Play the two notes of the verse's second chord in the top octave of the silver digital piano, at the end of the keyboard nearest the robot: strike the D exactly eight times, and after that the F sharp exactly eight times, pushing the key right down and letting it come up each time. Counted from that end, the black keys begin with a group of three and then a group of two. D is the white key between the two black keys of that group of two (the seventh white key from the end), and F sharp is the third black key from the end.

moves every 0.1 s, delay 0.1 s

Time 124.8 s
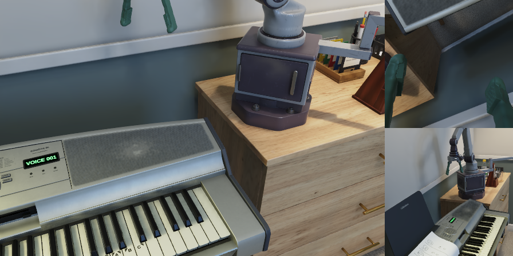C535 R478567443501600500407500538100

hold
R501502495500499500500
R503506487499496499500
R505510477498494498500
R507514469498492498500
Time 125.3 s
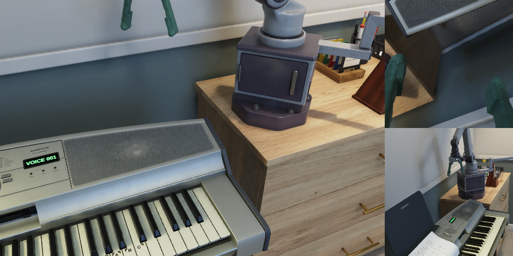C535 R479569439502600500406502534100

R508518462498491498500
R509521456497491498500
R510523454497490498500
R510523454497490497500
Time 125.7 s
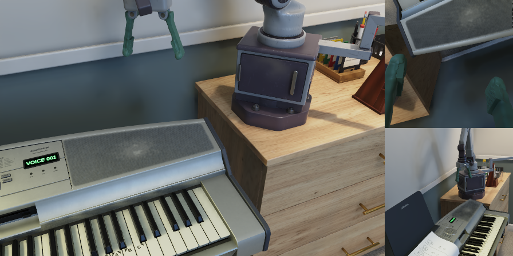C535 R483577422505600497402506521100

R510524454497491497500
R510525455497491498500
R509526456497491498500
R509527456497491498500
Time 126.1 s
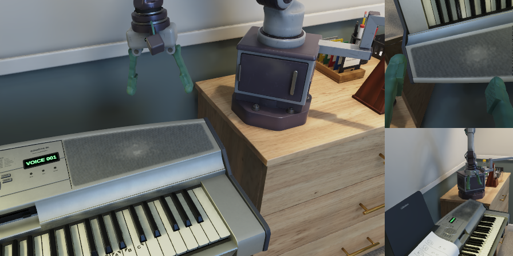C535 R487588403509599495401510507100

R509529456497490498500
R509529458497490498500
R509531460497491498500
R508533461497491497500
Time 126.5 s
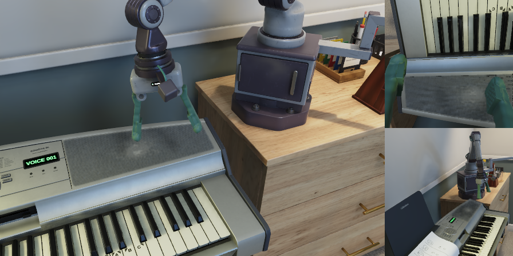C535 R491600384514599494401513492100

R507535463497491497500
R507538465496491498500
R506539470496491498500
R505539475497491498500
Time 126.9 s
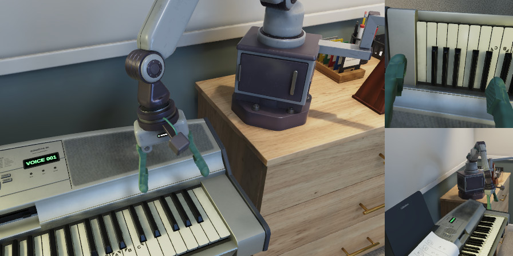C535 R495616368519598492404517478100

R504537482497491498500
R502532489497492498500
R500526494498493499500
R500519497498495499500
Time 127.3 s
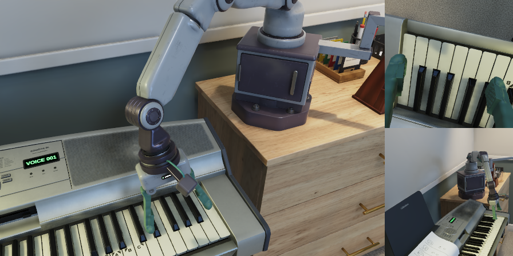C535 R496631362523597492408519465100

R500512499
R499505500499499500500
hold
hold
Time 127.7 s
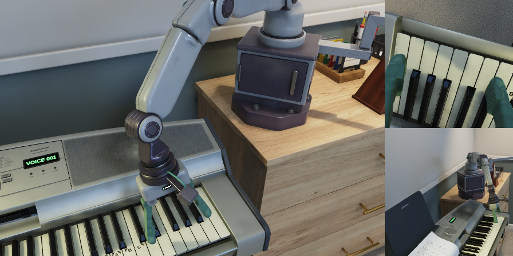C535 R496636361524597491410519461100

R500500500
R502502499
R504506498
R504509498
R502511499
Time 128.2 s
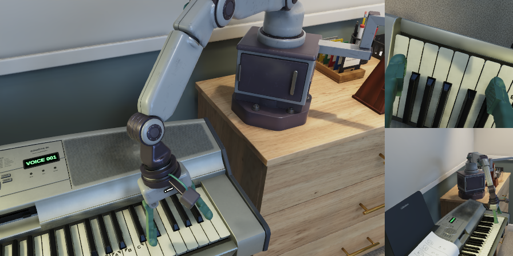C535 R497637361524597491410519461100

R501516500
R501519500
R500512500
R500502500
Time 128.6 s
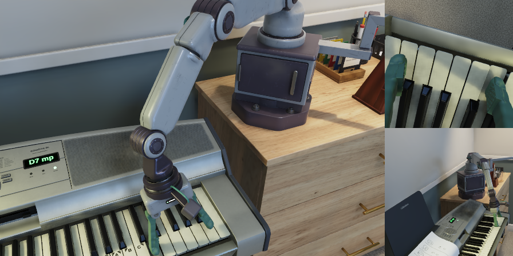C535 R498644360524597491410519461100

R500492500
R500486500
R500497500
R500512500
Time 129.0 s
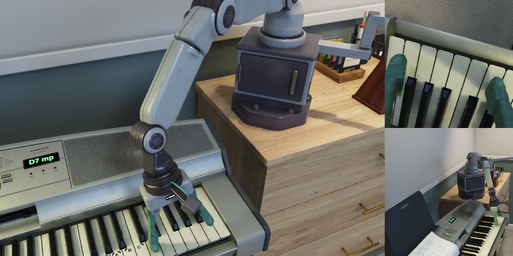C535 R498640360524597491410519461100

R500512500
R500503500
R500492500
R500486500
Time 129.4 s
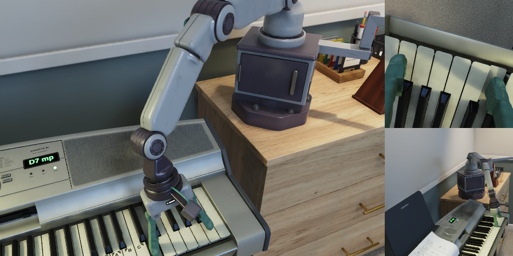C535 R498644360524597491410519461100

R500496500
R500511500
R500512500
R500503500
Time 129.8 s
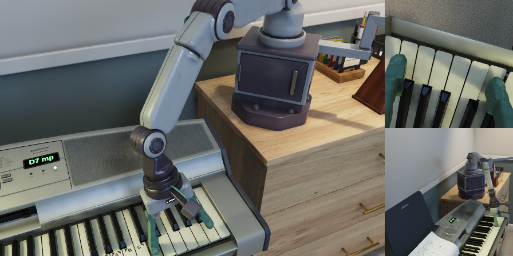C535 R498644360524597491410519461100

R500492500
R500486500
R500497500
R501512500
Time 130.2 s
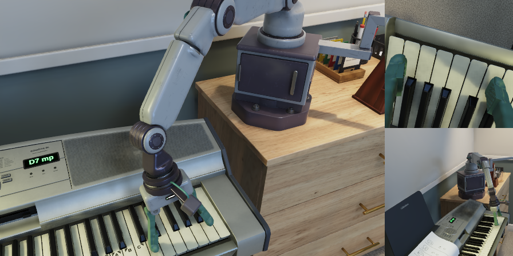C535 R497641360524597491410519461100

R501512500
R500503500
R500492500
R500486500
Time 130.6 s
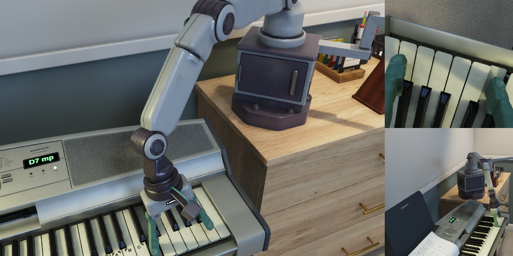C535 R498644360524597491410519461100

R500497500
R500511500
R500511500
R500503500
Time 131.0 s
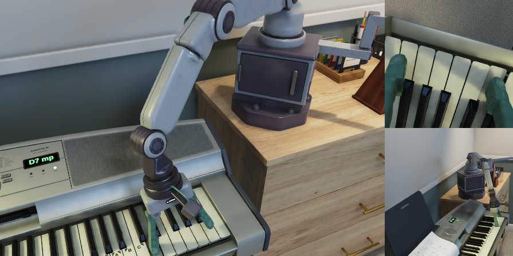C535 R498644360524597491410519461100

R500492500
R500486500
R500497500
R500512500
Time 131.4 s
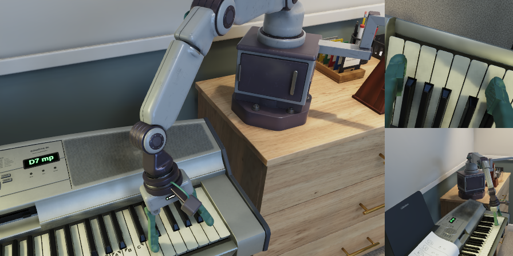C535 R498641360524597491410519461100

R500512500
R500503500
R500492500
R500486500
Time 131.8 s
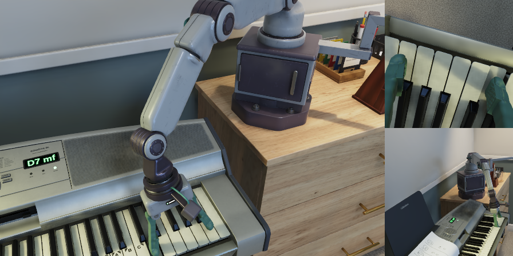C535 R498644360524597491410519461100

R500497500
R500511501
R500512500
R500503500
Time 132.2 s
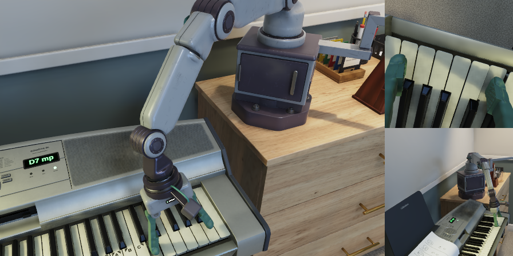C535 R498644361524597491410519461100

R500492500
R500486500
R500497500
R501512500
